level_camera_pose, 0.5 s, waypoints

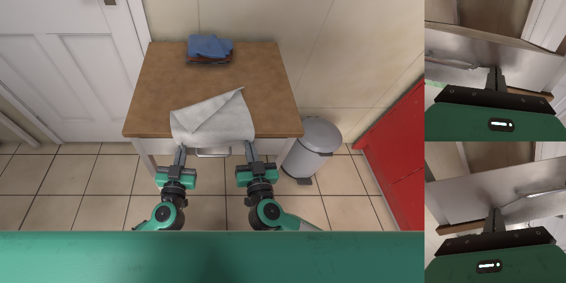R 113 531 342, -9 1 100, -100 1 -9, 4. L -95 556 345, 9 -2 100, -100 1 9, 3. Base. Head 0 56. Camera 1289, 0 83 56, 100 0 0
R528633335491501600400501491004 L476639336509498600400501509003 B500500500 E500500

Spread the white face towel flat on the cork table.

R528633336491500600400501491000 L477639336509498600400501509000
